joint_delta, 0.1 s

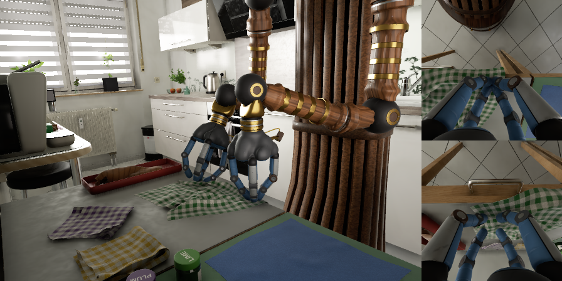R joints -49 -19 20 122 -9 -78 -13, 521 -112 787, 49 1 -87, 62 70 35, 34, tips 0 -26 178, 28 0 179, 0 28 178, -28 0 179. L joints -47 -3 26 113 1 -110 -24, 484 101 779, 0 1 -100, -70 71 1, 5, tips 0 12 179, 12 0 179, 0 -12 179, -12 0 179. Torso joints 434. Base. Camera 1007 630 1100, -58 -79 -22, -80 60 -5

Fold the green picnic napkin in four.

R501497499500502504502506t500494503i500500500m500500500r500500500 L500500500498500501500498t500498500i498500498m500501500r501500500 B500500500
